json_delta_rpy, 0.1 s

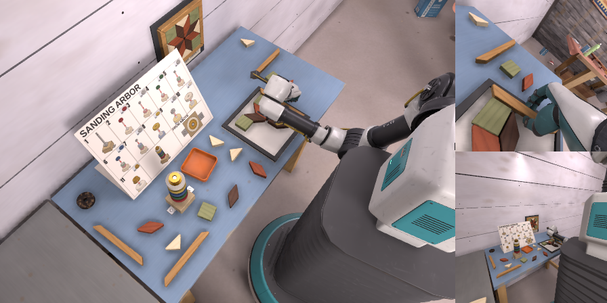R 401 -360 33, 0 0 -100, -20 -98 0, 16, tips 16 32 124, 24 63 125, 7 63 125, -10 42 58, -22 42 52. Base. Camera 271 436 1051, 19 -44 -88, -90 -44 3

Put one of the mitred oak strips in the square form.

{"arm": {"grip": 0.18, "thumb": {"thumb_x": 0.0, "thumb_y": -2.0, "thumb_z": 0.0}, "index": {"index_x": 0.0, "index_y": 2.0, "index_z": 0.0}, "middle": {"middle_x": 0.0, "middle_y": 2.2, "middle_z": 0.1}}}
